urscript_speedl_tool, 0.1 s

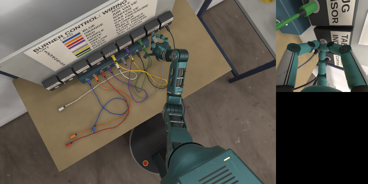R 91 1098 437, -29 47 83, 45 -70 55, 8, tips 0 -16 152, 3 2 147, -15 8 152. Base. Camera 1281, 0 99 13, 100 0 0

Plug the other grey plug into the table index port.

speedl(in_tool([-0.001, -0.006, 0.002, -0.18, 0.32, -0.01]), a=5)
rq_move(235)
set_thumb([0.000, 0.000, 0.000])
set_index([0.016, 0.013, 0.009])
set_middle([0.000, 0.000, 0.000])
set_base([0.000, 0.000, 0.00])
